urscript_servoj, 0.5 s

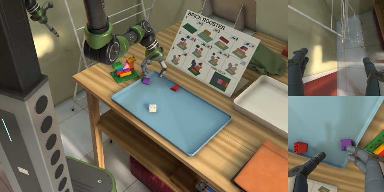R joints 3 1 80 -41 -78 -89, 461 -312 67, 0 -1 -100, -8 100 -1, 49, tips 0 -34 145, 12 33 146, -12 33 146. L joints 18 -12 110 29 -92 27, 487 281 193, 66 10 -74, -42 -78 -47, 126, tips 0 75 145, 12 -74 147, -12 -74 147. Torso joints 816. Base. Camera -657 -661 951, 71 25 -66, 36 -93 4
servoj([0.0514, 0.0109, 1.3962, -0.7154, -1.3603, -1.5581]) # right
rq_move(155) # right
set_thumb([0.000, -0.034, 0.145]) # right
set_index([0.012, 0.033, 0.146]) # right
set_middle([-0.012, 0.033, 0.146]) # right
servoj([0.3150, -0.2112, 1.9204, 0.4992, -1.5973, 0.4782]) # left
rq_move(0) # left
set_thumb([0.000, 0.075, 0.145]) # left
set_index([0.012, -0.074, 0.147]) # left
set_middle([-0.012, -0.074, 0.147]) # left
set_torso([0.816])
set_base([0.000, 0.000, 0.0000])

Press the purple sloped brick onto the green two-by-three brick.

servoj([0.0554, 0.0190, 1.3507, -0.7211, -1.3203, -1.5570]) # right
rq_move(154) # right
set_base([0.000, 0.000, -0.0003])
